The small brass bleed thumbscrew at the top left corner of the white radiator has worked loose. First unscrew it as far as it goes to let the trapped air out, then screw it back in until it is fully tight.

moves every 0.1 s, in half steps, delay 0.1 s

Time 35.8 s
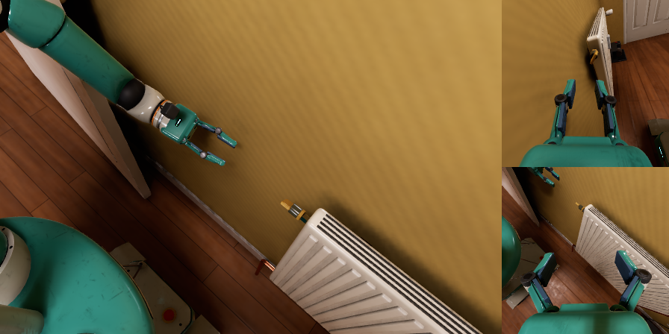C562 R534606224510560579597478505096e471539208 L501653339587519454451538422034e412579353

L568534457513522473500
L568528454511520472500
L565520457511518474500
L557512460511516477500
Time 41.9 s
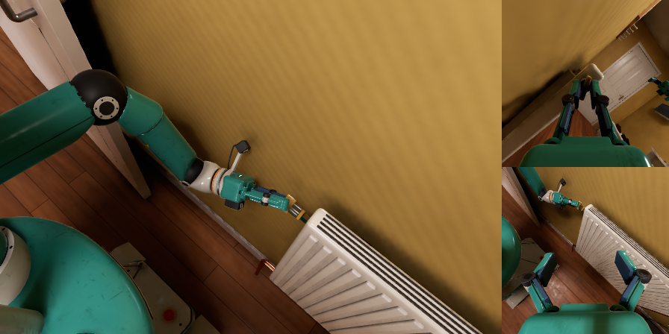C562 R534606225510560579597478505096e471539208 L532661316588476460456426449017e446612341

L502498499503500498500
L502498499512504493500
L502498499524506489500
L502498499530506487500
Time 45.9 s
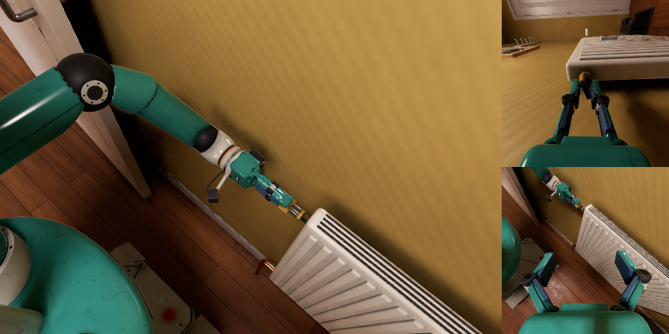C562 R534606224510560579597478505096e471539208 L532661316576500435508599509017e443606343

L502498499531498477500
L502498499524498482500
L500498500514498489500
hold
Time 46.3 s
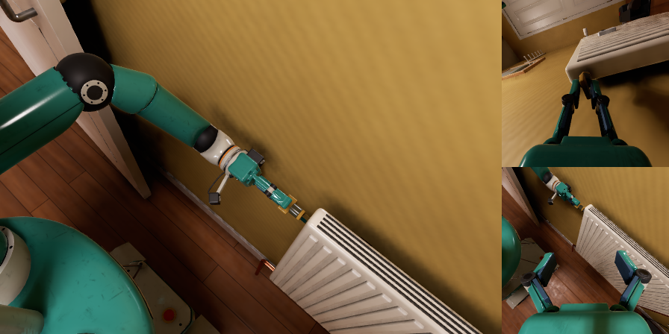C562 R534606224510560579597478505096e471539208 L532661316576500435523594526017e443606343

hold
L500498500505498496523
hold
hold
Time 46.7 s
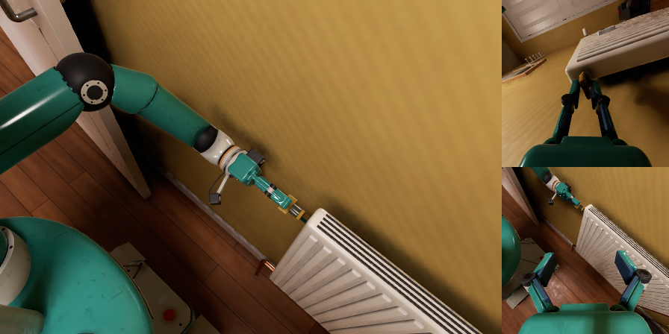C562 R534606224510560579597478505096e471539208 L532661316576500435524593528022e443606343

hold
hold
hold
hold
L492498506497498502500
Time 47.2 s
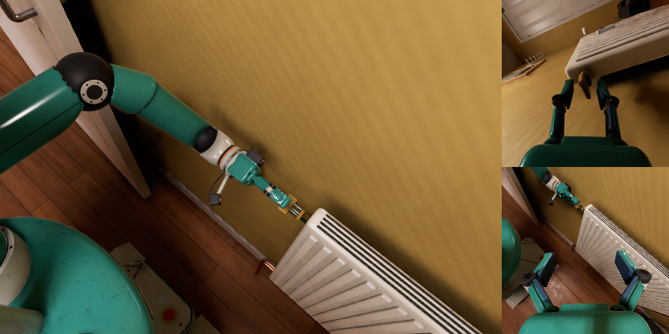C562 R534606224510560579597478505096e471539208 L532661316576500435525592529041e442606343

L482498513492494506500
L467496519484490509500
L453496525480486513500
L446498521478484514500
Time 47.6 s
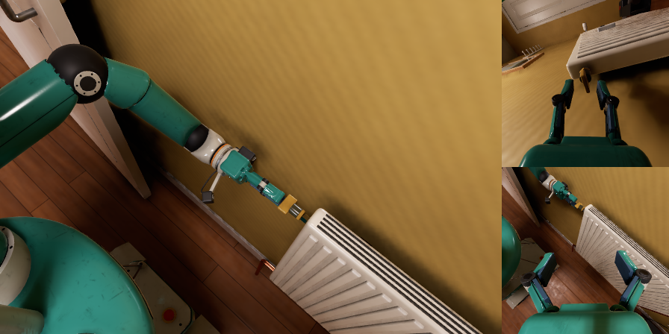C562 R534606224510560579597478505096e471539208 L527661319580499440518596523041e440604345

L442498513478484514500
L442498503478484514500
L445496496478484514500
L456498491481488512500
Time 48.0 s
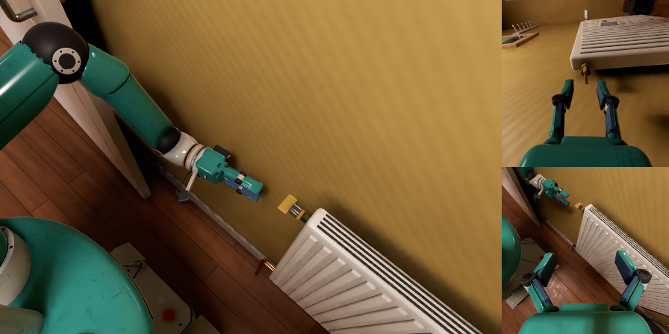C562 R534606224510560579597478505096e471539208 L515661321587499450506599508041e432598350

L467498489487492510500
L482498493494496505500
hold
hold
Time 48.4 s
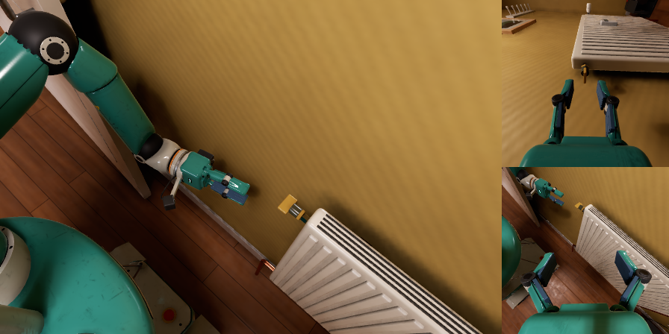C562 R534606224510560579597478505096e471539208 L509661320589500455500600500041e429595352

L502498499500500500500
hold
hold
hold
hold
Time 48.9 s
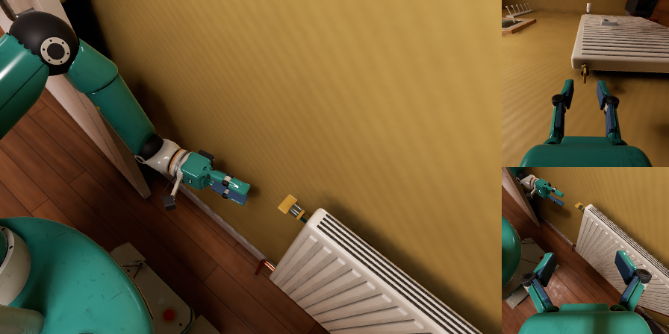C562 R534606224510560579597478505096e471539208 L509661320590500455500600500041e429595352

hold
hold
hold
hold
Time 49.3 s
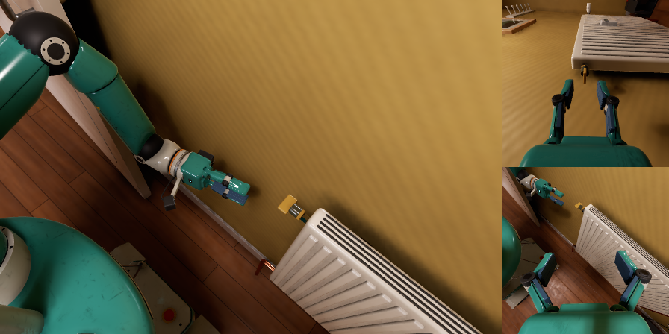C562 R534606224510560579597478505096e471539208 L509661320589500455500600500041e429595352

hold
hold
hold
hold
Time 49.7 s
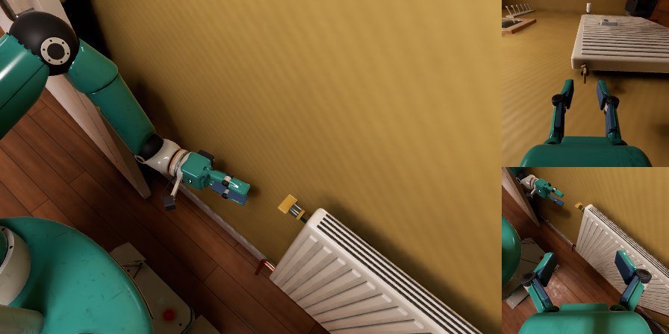C562 R534606224510560579597478505096e471539208 L509661320589500455500600500041e429595352

done
